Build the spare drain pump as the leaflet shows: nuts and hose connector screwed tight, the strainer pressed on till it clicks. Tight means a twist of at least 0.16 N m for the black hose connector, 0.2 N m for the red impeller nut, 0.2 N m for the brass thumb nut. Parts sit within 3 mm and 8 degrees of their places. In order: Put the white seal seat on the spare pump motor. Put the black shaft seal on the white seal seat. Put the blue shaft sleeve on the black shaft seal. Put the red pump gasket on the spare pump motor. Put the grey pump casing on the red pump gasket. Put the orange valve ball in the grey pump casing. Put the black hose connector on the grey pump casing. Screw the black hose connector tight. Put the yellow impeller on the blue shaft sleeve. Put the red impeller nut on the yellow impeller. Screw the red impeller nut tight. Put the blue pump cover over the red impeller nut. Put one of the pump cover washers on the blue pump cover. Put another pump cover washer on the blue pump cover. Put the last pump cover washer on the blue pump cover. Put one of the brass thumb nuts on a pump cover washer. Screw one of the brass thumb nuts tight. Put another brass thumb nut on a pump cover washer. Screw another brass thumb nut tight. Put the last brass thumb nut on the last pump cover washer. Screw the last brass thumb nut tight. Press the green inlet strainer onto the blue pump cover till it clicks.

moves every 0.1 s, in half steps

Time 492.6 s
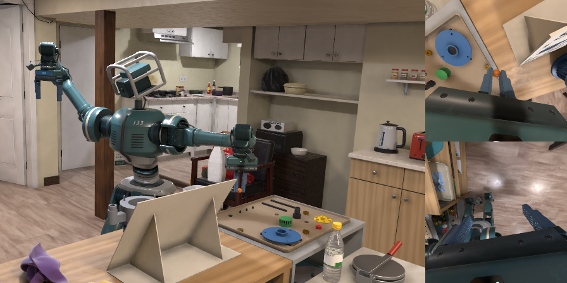C511 R322552721500600500409500541110e310529789 L528617627501600499401501488016e538584698

L389482514501496502500
L387486513501496502500
L386488509
L387488505502496500500
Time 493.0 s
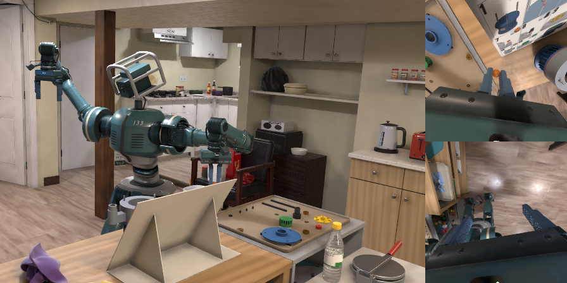C511 R322552721500600500409500541110e310529789 L505613629500600499401500486016e536583693

L387488497502496500500
L390488487501496502500e460490436
L392488477500496502500e451484432
L395486467
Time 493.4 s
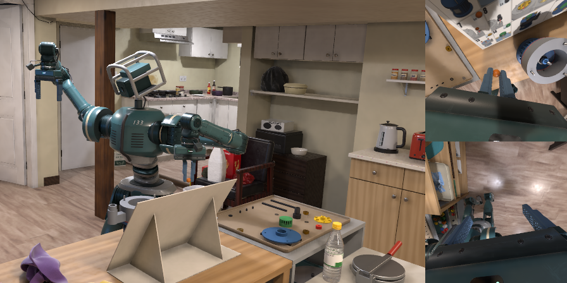C511 R322552721500600499409500541110e310529789 L481610627500600500402500482016e528581680

L397486458500496500500
L401486451
L404486445500496502500
L408486440500496502500e416476442
